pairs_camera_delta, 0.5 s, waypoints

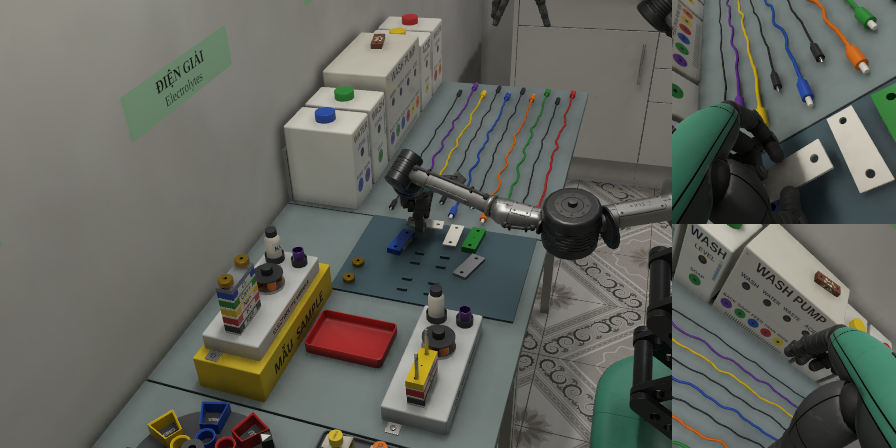R 437 -479 1704, 9 83 56, -93 -13 34, 96, tips 15 -12 123, 21 106 124, 4 106 125, -13 107 122, -28 104 102. L 190 1 1568, 9 83 56, -28 56 -78, 13, tips 18 -26 107, 18 -65 108, 6 -43 68, -10 -40 60, -21 -39 55. Base. Camera 929, -8 -83 -56

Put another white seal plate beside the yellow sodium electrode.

R: position x=+0 y=+0 z=-1 rotation rx=+0.1 ry=+0.0 rz=+0.0 | L: position x=-19 y=+42 z=-135 rotation rx=-1.8 ry=-19.8 rz=-13.6 grip=-13 thumb thumb_x=+0 thumb_y=-7 thumb_z=-3 index index_x=+1 index_y=+8 index_z=-3 middle middle_x=+0 middle_y=+0 middle_z=-3 ring ring_x=+0 ring_y=-1 ring_z=-4 little little_x=+0 little_y=-2 little_z=-3 | base forward=+0 left=+0 turn_left=+0.0
